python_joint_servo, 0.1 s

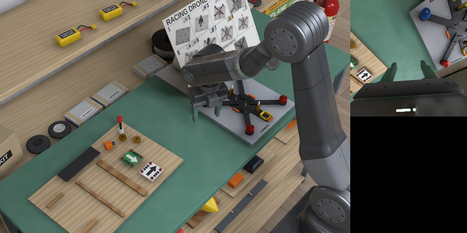R joints -2 37 90 0 53 27, 537 -48 970, 0 -1 -100, -42 -91 1, 65. Torso joints 497. Base. Camera -73 733 2004, 47 -50 -73, -72 -70 1
arm.servo_j([-0.038, 0.641, 1.579, -0.006, 0.922, 0.475])
arm.gripper.move(0.065)
torso.move(0.497)
base.move(0.000, 0.000, 0.000)

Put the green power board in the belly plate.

arm.servo_j([-0.135, 0.669, 1.528, 0.001, 0.939, 0.455])
